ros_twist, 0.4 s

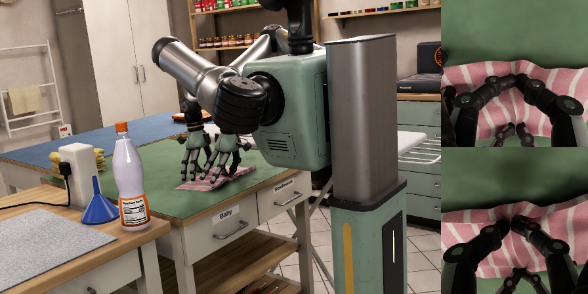R 418 -73 880, 13 1 -99, 0 100 1, 0, tips 0 -14 146, 23 103 129, 0 3 147, -23 102 129. L 529 -69 877, -13 1 -99, -1 -100 -1, 0, tips 0 8 143, 23 -78 145, 0 -4 144, -23 -78 145. Base. Camera -626 1034 1347, 67 -70 -24, -73 -67 -10

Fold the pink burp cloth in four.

right_twist: {linear: {x: -0.003, y: 0.002, z: 0.040}, angular: {x: -0.01, y: 0.01, z: 0.00}}
right_gripper: {position: 0.000}
right_thumb: {thumb_x: 0.000, thumb_y: 0.001, thumb_z: 0.001}
right_index: {index_x: 0.000, index_y: -0.024, index_z: 0.019}
right_middle: {middle_x: 0.000, middle_y: 0.000, middle_z: 0.001}
right_ring: {ring_x: 0.000, ring_y: -0.021, ring_z: 0.017}
left_twist: {linear: {x: 0.000, y: 0.003, z: 0.042}, angular: {x: -0.02, y: -0.02, z: 0.02}}
left_gripper: {position: 0.000}
left_thumb: {thumb_x: 0.000, thumb_y: 0.004, thumb_z: 0.004}
left_index: {index_x: 0.000, index_y: 0.000, index_z: 0.000}
left_middle: {middle_x: 0.000, middle_y: -0.009, middle_z: 0.006}
left_ring: {ring_x: 0.000, ring_y: 0.000, ring_z: 0.000}
cmd_vel: {linear: {x: 0.000, y: 0.000}, angular: {z: 0.000}}
